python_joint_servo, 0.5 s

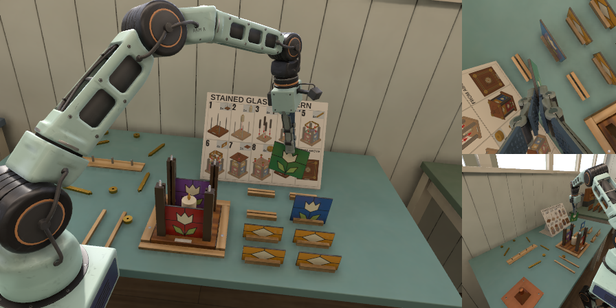R joints 29 46 -22 61 6 67 -117, 496 -469 214, -2 -23 -97, -95 32 -5, 3. Torso joints 357. Base. Camera -325 -319 657, 86 2 -51, 7 -99 8
arm.servo_j([0.509, 0.798, -0.391, 1.067, 0.106, 1.170, -2.042])
arm.gripper.move(0.003)
torso.move(0.357)
base.move(0.000, 0.000, 0.000)

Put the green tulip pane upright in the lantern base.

arm.servo_j([0.336, 0.606, -0.500, 1.256, 0.100, 1.305, -1.646])
arm.gripper.move(0.000)
